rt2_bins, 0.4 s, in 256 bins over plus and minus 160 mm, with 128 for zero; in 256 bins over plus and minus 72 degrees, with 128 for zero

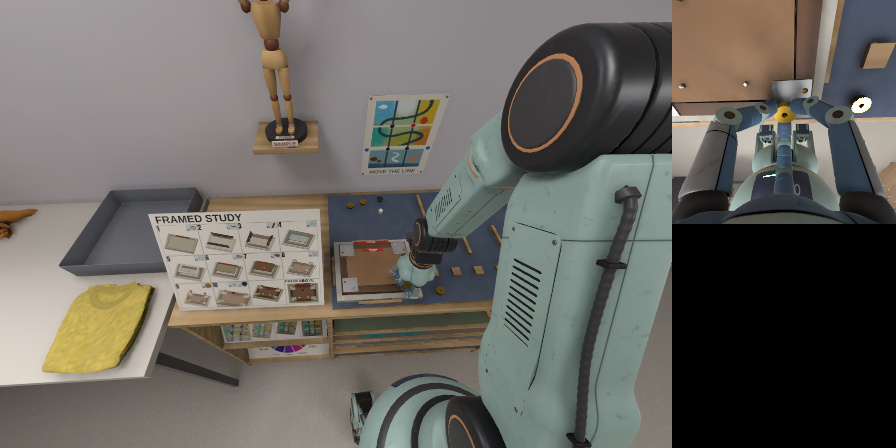R 325 -20 57, 0 1 -100, -55 -83 0, 18, tips 0 -16 147, 16 7 146, -14 9 146. Base. Camera 44 205 737, 60 -4 -80, -7 -100 0

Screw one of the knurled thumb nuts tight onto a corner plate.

0 128 129 127 128 128 128 245 128 113 135 148 132 138 115 143 138 128 128 128
